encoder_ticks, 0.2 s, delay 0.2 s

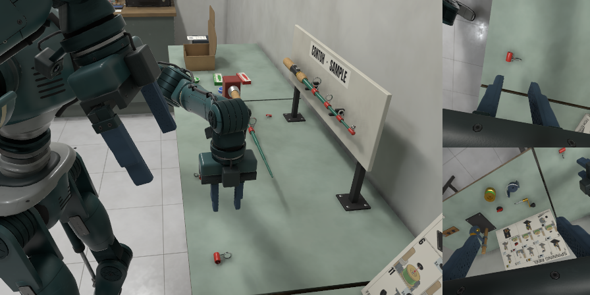R joints 115 73 -80 115 -84 101 -137, 416 -333 1268, 39 0 -92, 0 100 0, 110. L joints 64 -11 -62 60 51 -102 -14, 487 -96 988, 0 0 -100, 96 28 0, 37. Torso joints 491. Base. Camera 537 -715 1505, -9 85 -52, 99 11 2
3356,2875,1143,3361,1092,3199,493,110,2778,1922,1344,2726,2623,883,1886,37,491,0,0,2048

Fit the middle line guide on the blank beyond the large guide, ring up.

3356,2872,1142,3360,1092,3199,495,110,2778,1924,1345,2726,2623,883,1885,36,491,-12,-22,2047
